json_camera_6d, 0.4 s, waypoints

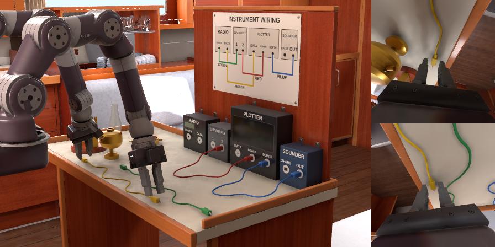R -88 190 1517, 21 98 -7, 82 -14 55, 28. L -357 105 1887, -5 82 57, -81 30 -50, 28. Base. Camera 1398, -1 -97 -23
{"right": {"position": [-0.088, 0.190, 1.517], "rotation": [-0.529, 0.172, 0.831, 0.823, -0.137, 0.552], "gripper": 0.028}, "left": {"position": [-0.357, 0.105, 1.887], "rotation": [0.586, 0.491, -0.645, -0.809, 0.302, -0.505], "gripper": 0.028}, "base": [0.000, 0.000, 0.000]}

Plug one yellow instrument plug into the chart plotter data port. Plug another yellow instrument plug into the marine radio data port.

{"right": {"position": [-0.089, 0.204, 1.520], "rotation": [-0.530, 0.170, 0.831, 0.822, -0.140, 0.552], "gripper": 0.028}, "left": {"position": [-0.355, 0.119, 1.892], "rotation": [0.585, 0.490, -0.646, -0.809, 0.304, -0.502], "gripper": 0.028}, "base": [0.000, 0.000, 0.000]}
